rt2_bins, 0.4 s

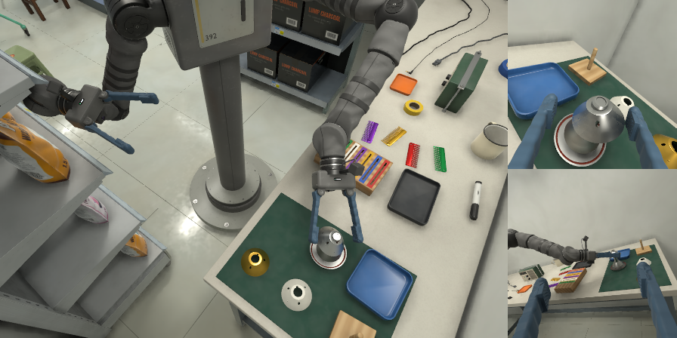R 346 -322 273, 68 73 -7, 71 -68 -21, 124. L 738 1 91, 81 -40 -43, -36 -92 16, 100. Camera 895 -295 797, -50 24 -83, 44 90 0

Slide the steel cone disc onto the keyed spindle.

0 128 128 128 128 128 128 0 128 125 128 132 150 177 50
